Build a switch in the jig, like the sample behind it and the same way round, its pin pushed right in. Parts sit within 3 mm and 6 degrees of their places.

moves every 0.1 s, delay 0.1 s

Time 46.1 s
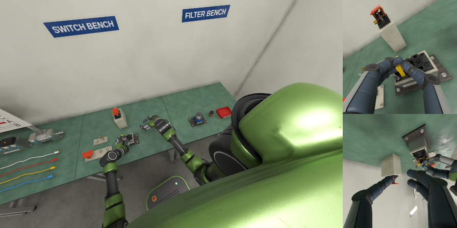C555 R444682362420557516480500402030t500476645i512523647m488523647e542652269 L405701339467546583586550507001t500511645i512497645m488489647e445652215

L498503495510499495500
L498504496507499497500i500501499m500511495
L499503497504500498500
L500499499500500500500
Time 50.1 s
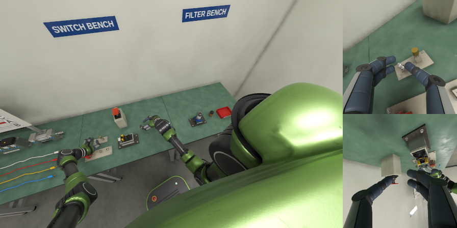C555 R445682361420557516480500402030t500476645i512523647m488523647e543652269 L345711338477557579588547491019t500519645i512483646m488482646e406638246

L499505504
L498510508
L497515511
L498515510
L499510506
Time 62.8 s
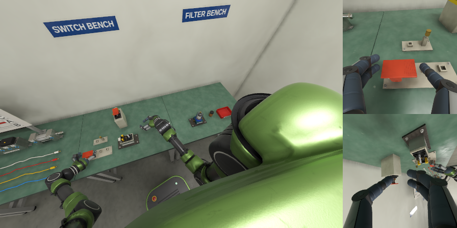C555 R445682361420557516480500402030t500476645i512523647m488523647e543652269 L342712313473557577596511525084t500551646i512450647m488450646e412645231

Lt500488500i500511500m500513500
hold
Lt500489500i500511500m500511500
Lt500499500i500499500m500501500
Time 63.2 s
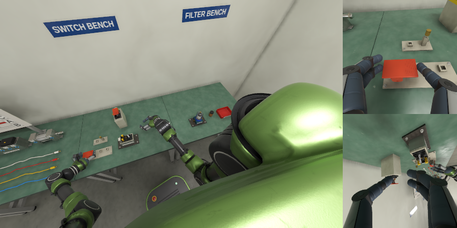C555 R445682361420557516480500402030t500476645i512523647m488523647e543652269 L341712313473557577596511525068t500543646i512458647m488458646e412645231

Lt500496500i500500499m500505500
Lt500492499i500502499m500509499
Lt500491498i500505499
Lt500489499i500506500m500512499
Lt500490499i500505500m500514499
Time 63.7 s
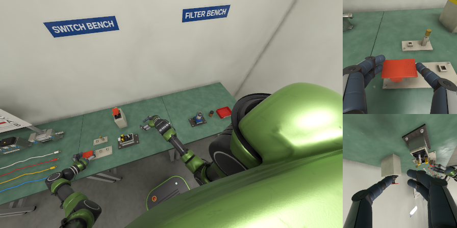C555 R445682361420557516480500402030t500476645i512523647m488523647e543652269 L341712313473557577596511525064t500541645i512462646m488457647e412645231

hold
Lm500515499
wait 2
L501483500
L503467501
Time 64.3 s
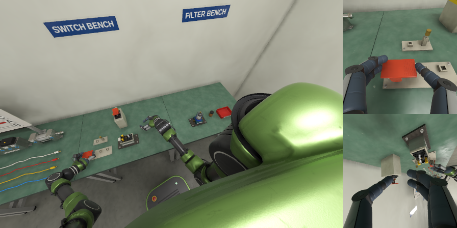C555 R445682361420557516480500402030t500476645i512523647m488523647e543652269 L341712313473557577596511525061t500540645i512467646m488457647e412645231

L515452505
L530449511
L547454518501500501500
L557462524502500501500
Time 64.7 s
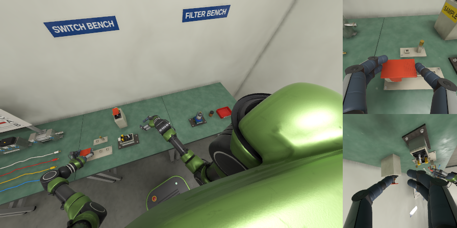C555 R445682361420557516480500402030t500476645i512523647m488523647e543652269 L345700314473558577596511525061t500540645i512467646m488457647e419648229

L564471527503500501500
L566476528503500500500
L568480528503500500500
L569483528503500500500
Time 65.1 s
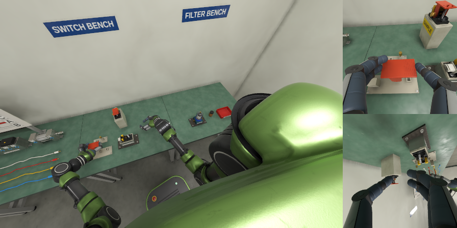C555 R444682361420557516480500402030t500476645i512523647m488523647e542652269 L364689323472556578596512526061t500540645i512467646m488457647e433651224

L569486528504501500500
L569489528
L569494528503501500500
L567500527503500500500
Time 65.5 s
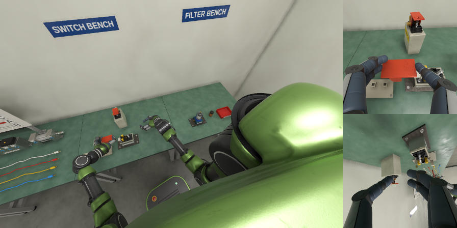C555 R444682361420557516480500402030t500476645i512523647m488523647e542652269 L387684333472554580596511526061t500540645i512467646m488457647e442652219

L558511523
L546521518
L527523510501501500500
L513519504
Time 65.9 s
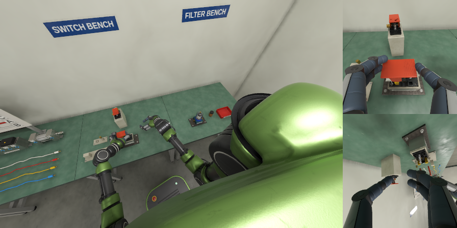C555 R444682362420557516480500402030t500476645i512523647m488523647e542652269 L407686342471552581596511527061t500540645i512467646m488457647e445652215

L504511500
hold
hold
hold
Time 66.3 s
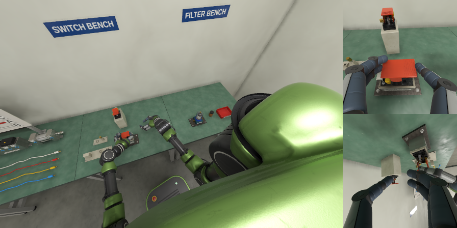C555 R444682362420557516480500402030t500476645i512523647m488523647e542652269 L410691343472551581596511526061t500540645i512467646m488457647e445652215

L500500500
L499501500
L499502500499499501500
L499503500
L499504501498500500500
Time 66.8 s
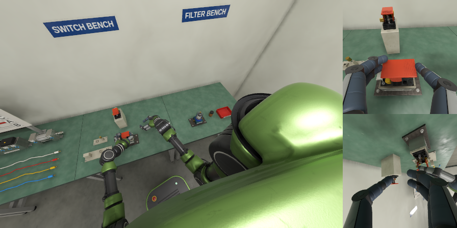C555 R444682361420557516480500402030t500476645i512523647m488523647e542652269 L410692343472552581596511527061t500540645i512467646m488457647e445652215

L499504502497500499500
L499504502495500498500
L499505502494500498500
L500505501495500499500
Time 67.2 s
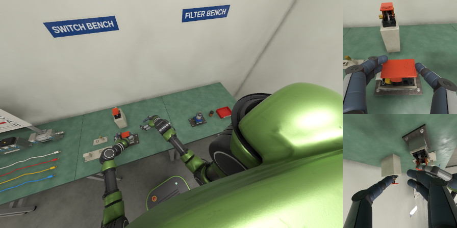C555 R444682362420557516480500402030t500476645i512523647m488523647e542652269 L410694344472555579596511526061t500540645i512467646m488457647e444652217

L500505501496500499500
L501506500
L501506499
L501507499
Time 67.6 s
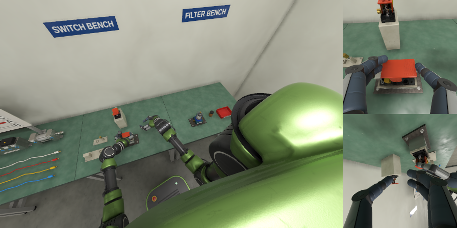C555 R444682361420557516480500402030t500476645i512523647m488523647e542652269 L409696344473559576596511526061t500540645i512467646m488457647e443652219

L500505499
L500504499
hold
hold
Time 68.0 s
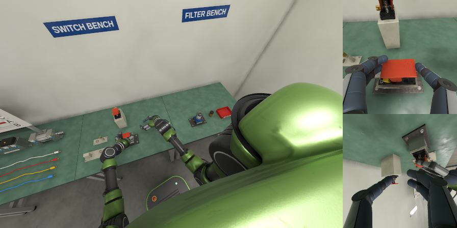C555 R444682361420557516480500402030t500476645i512523647m488523647e542652269 L409698344473559576596511526061t500540645i512467646m488457647e443652219

hold
L501500499t500495500m500508500
L500501499t500501500m500501500
Lt500502500i500498500m500499500
Lt500503500i500497500m500497500
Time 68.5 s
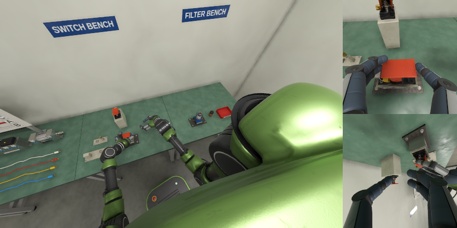C555 R444682361420557516480500402030t500476645i512523647m488523647e542652269 L409698344473559576596511526062t500541645i512467646m488456647e443652219

Lt500503500i500495500m500496500
Lt500507500i500488500m500492500
Li500488500m500496500
Lt500504500m500499500
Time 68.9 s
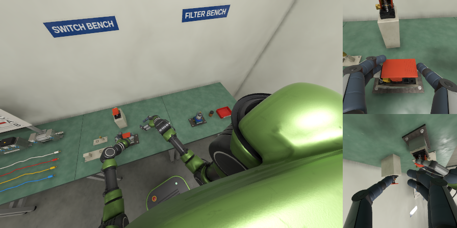C555 R444682361420557516480500402030t500476645i512523647m488523647e542652269 L409698344473559576596511526071t500545645i512462646m488452647e443652219

Li500495500m500502500
L501494498
L501484496
L493475492500501502500t500491500i500510500m500507500
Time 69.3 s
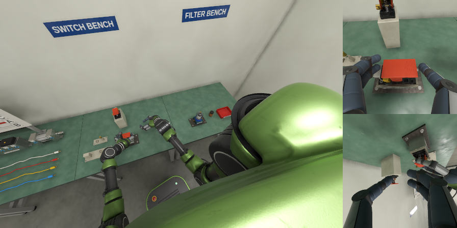C555 R444682361420557516480500402030t500476645i512523647m488523647e542652269 L409698344473559576596511526080t500549645i512453646m488451647e443652219

L477472488501501504500t500488500i500512500m500512500
L458478485501502508500t500488500i500512500m500512500
L443490484502503511500t500488500i500512500m500512500
L434502485502504513500t500488500i500512500m500512500
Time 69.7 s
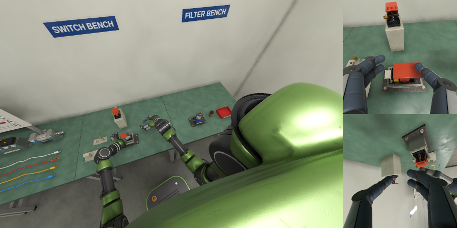C555 R444682361420557516480500402030t500476645i512523647m488523647e542652269 L403690341471557577596515525060t500539645i512463646m488461647e443652218

L431512487503504514500t500488500i500512500m500512500
L431518490503504514500t500490500i500510500m500512500
L432522493503504514500t500497499i500502499m500503499
L436525498502503513500t500497500i500502500m500503500
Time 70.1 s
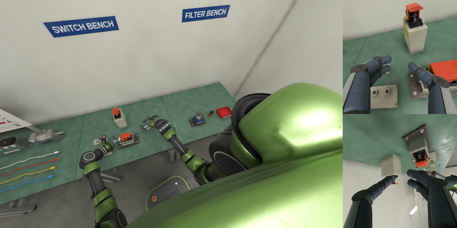C555 R444682362420557516480500402030t500476645i512523647m488523647e542652269 L381693337467550580594529520033t500525646i512476646m488474647e439652223

L442529505501503512500t500498500i500501500m500502500
L455529511501502509500t500494499i500505500m500505499
L470526516500501506500t500499500i500501500m500501500
L485518514500500503500t500496499i500503499m500504499
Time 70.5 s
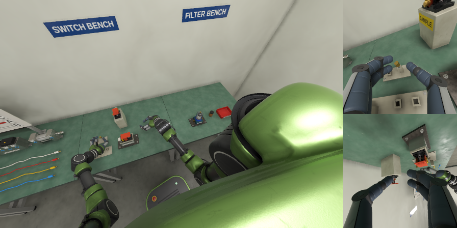C555 R444682361420557516480500402030t500476645i512523647m488523647e542652269 L360702338464543583590541517026t500521645i512478646m488478647e427649232

L495509509t500502501i500500501m500501501
hold
Lt500502501
hold
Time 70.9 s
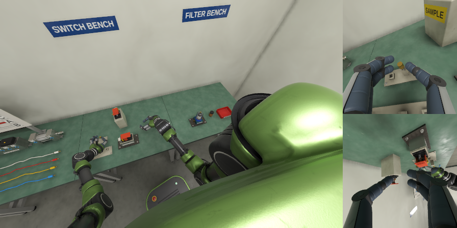C555 R445682361420557516480500402030t500476645i512523647m488523647e543652269 L357707341463542583589543517024t500521645i512479647m488480647e422647237

hold
L499504504
L497509509
L496512512
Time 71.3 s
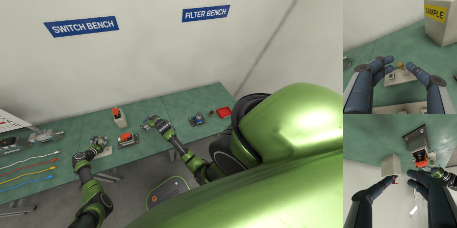C555 R445682361420557516480500402030t500476645i512523647m488523647e542652269 L356707342463542583589543517025t500522646i512479647m488480647e422647237

L497512512
L498508509
hold
hold
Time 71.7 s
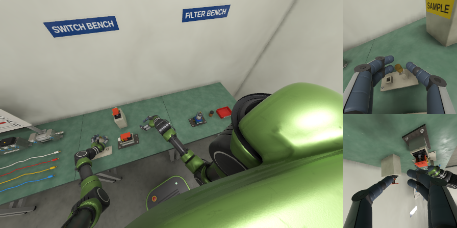C555 R445682361420557516480500402030t500476645i512523647m488523647e543652269 L355711346463542583589543517025t500522646i512479647m488480647e417644242

Lt500495500i500505500m500505500
Lt500494500i500506500m500506500
Lt500494500i500506500m500506500
Lt500494500i500506500m500507500
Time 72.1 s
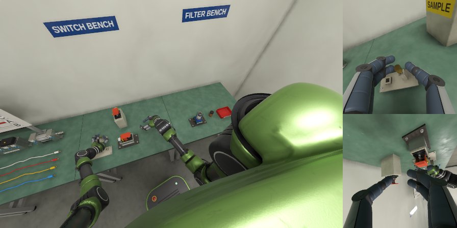C555 R445682361420557516480500402030t500476645i512523647m488523647e543652269 L355711346463542583589543517018t500518646i512483647m488483647e417644243

Lt500494500i500506500m500507500
Lt500494499i500506499m500502499
L501499499t500494500i500507500
Lt500499500i500506500
